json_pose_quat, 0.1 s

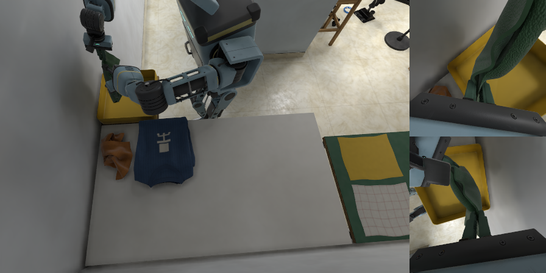R 519 -147 314, 25 -6 -97, 93 -25 25, 7. L 532 -25 189, 44 -27 -86, -86 -39 -32, 8. Base. Camera 311 708 1114, -13 -33 -94, -93 36 1
{"right": {"position": [0.519, -0.147, 0.314], "rotation": [0.100, 0.788, 0.603, 0.079], "gripper": 0.007}, "left": {"position": [0.532, -0.025, 0.189], "rotation": [0.016, -0.789, 0.552, -0.269], "gripper": 0.008}, "base": [0.000, 0.000, 0.000]}

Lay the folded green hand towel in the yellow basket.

{"right": {"position": [0.518, -0.155, 0.304], "rotation": [0.104, 0.787, 0.603, 0.082], "gripper": 0.005}, "left": {"position": [0.539, -0.023, 0.195], "rotation": [0.042, -0.762, 0.599, -0.241], "gripper": 0.005}}
